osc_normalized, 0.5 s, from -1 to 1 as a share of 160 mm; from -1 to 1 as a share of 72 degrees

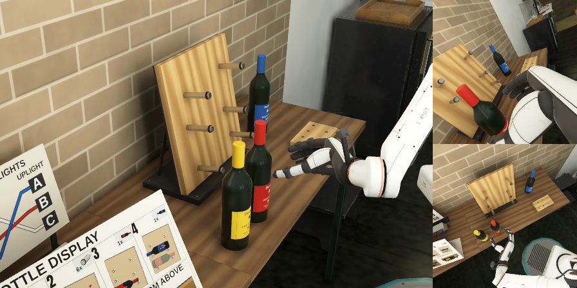R 628 51 206, 79 -43 -43, -48 -88 0, 105, tips 21 4 176, 30 130 178, 6 131 178, -18 132 173, -39 132 153. Base. Camera 930 1244 897, -8 -88 -47, -100 8 2

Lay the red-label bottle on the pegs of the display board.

[0.089, 0.014, -0.253, -0.010, -0.016, -0.088, -0.54, 0.000, 0.000, 0.000, 0.000, 0.000, 0.000, 0.000, 0.000, 0.000, 0.000, 0.000, 0.000, 0.000, 0.000, 0.000, 0.000, 0.000, 0.000]
